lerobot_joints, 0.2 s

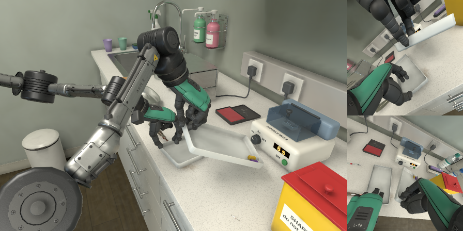R joints 70 13 -43 75 33 -100 57, 608 -68 171, -15 19 -97, 93 -30 -21, 0, tips 13 40 124, 25 51 126, 2 53 125, -10 43 56, -22 42 51. L joints 61 19 -63 89 20 -79 58, 592 12 63, 13 0 -99, -99 0 -13, 33, tips 15 -23 124, 24 -71 125, 6 -71 126, -10 -41 66, -22 -39 59. Torso joints 317. Camera 370 -529 491, 35 79 -50, 91 -41 -1
{"right_j1.pos": 69.9, "right_j2.pos": 12.8, "right_j3.pos": -42.9, "right_j4.pos": 74.8, "right_j5.pos": 33.5, "right_j6.pos": -100.2, "right_j7.pos": 56.6, "right_grip.pos": 0, "right_thumb_x.pos": 13.2, "right_thumb_y.pos": 40.0, "right_thumb_z.pos": 124.4, "right_index_x.pos": 24.7, "right_index_y.pos": 50.7, "right_index_z.pos": 125.7, "right_middle_x.pos": 1.8, "right_middle_y.pos": 53.4, "right_middle_z.pos": 124.8, "right_ring_x.pos": -10.0, "right_ring_y.pos": 42.7, "right_ring_z.pos": 55.7, "right_little_x.pos": -21.8, "right_little_y.pos": 41.6, "right_little_z.pos": 50.5, "left_j1.pos": 60.6, "left_j2.pos": 18.8, "left_j3.pos": -62.9, "left_j4.pos": 88.7, "left_j5.pos": 20.1, "left_j6.pos": -78.6, "left_j7.pos": 58.5, "left_grip.pos": 34, "left_thumb_x.pos": 14.7, "left_thumb_y.pos": -22.7, "left_thumb_z.pos": 124.4, "left_index_x.pos": 24.0, "left_index_y.pos": -70.6, "left_index_z.pos": 125.2, "left_middle_x.pos": 6.0, "left_middle_y.pos": -70.5, "left_middle_z.pos": 125.5, "left_ring_x.pos": -9.6, "left_ring_y.pos": -40.5, "left_ring_z.pos": 65.6, "left_little_x.pos": -21.5, "left_little_y.pos": -38.9, "left_little_z.pos": 59.4, "t1.pos": 317.3}

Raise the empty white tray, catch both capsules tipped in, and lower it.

{"right_j1.pos": 69.9, "right_j2.pos": 12.8, "right_j3.pos": -42.9, "right_j4.pos": 74.9, "right_j5.pos": 33.4, "right_j6.pos": -100.2, "right_j7.pos": 56.6, "right_grip.pos": 1, "right_thumb_x.pos": 20.1, "right_thumb_y.pos": 70.7, "right_thumb_z.pos": 109.5, "right_index_x.pos": 18.2, "right_index_y.pos": 32.5, "right_index_z.pos": 116.8, "right_middle_x.pos": 5.3, "right_middle_y.pos": 38.8, "right_middle_z.pos": 116.1, "right_ring_x.pos": -10.5, "right_ring_y.pos": 42.2, "right_ring_z.pos": 56.0, "right_little_x.pos": -21.4, "right_little_y.pos": 41.6, "right_little_z.pos": 50.6, "left_j1.pos": 60.7, "left_j2.pos": 17.7, "left_j3.pos": -63.0, "left_j4.pos": 88.1, "left_j5.pos": 18.8, "left_j6.pos": -80.5, "left_j7.pos": 60.6, "left_grip.pos": 35, "left_thumb_x.pos": 14.7, "left_thumb_y.pos": -22.4, "left_thumb_z.pos": 124.8, "left_index_x.pos": 24.2, "left_index_y.pos": -70.9, "left_index_z.pos": 125.4, "left_middle_x.pos": 6.8, "left_middle_y.pos": -70.6, "left_middle_z.pos": 125.3, "left_ring_x.pos": -9.6, "left_ring_y.pos": -40.5, "left_ring_z.pos": 65.7, "left_little_x.pos": -21.4, "left_little_y.pos": -38.9, "left_little_z.pos": 59.5, "t1.pos": 317.3}
